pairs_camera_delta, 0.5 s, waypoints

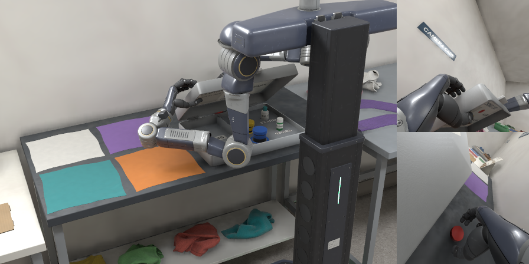R 90 -112 2195, 3 90 44, -90 22 -37, 57, tips 15 11 125, 23 83 125, 6 83 125, -10 40 66, -21 39 60. L -9 -141 1818, 91 -22 36, 31 92 -25, 50, tips 15 -14 124, 21 -79 125, 4 -79 126, -13 -80 121, -27 -82 109. Base. Camera 924, -3 -89 -45

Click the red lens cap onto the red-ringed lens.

R: position x=-3 y=+9 z=+3 rotation rx=+0.1 ry=-0.1 rz=+0.2 grip=-3 thumb thumb_x=+0 thumb_y=+3 thumb_z=+0 index index_x=+0 index_y=-1 index_z=+0 middle middle_x=+0 middle_y=-2 middle_z=+0 ring ring_x=+0 ring_y=+0 ring_z=-1 little little_x=+0 little_y=+0 little_z=+0 | L: position x=+0 y=+0 z=+0 rotation rx=+0.0 ry=+0.0 rz=+0.1 grip=-2 thumb thumb_x=+1 thumb_y=-2 thumb_z=+0 middle middle_x=+0 middle_y=+0 middle_z=+0 ring ring_x=+0 ring_y=+0 ring_z=+0 little little_x=+0 little_y=+0 little_z=+0 | base forward=+0 left=+0 turn_left=+0.0
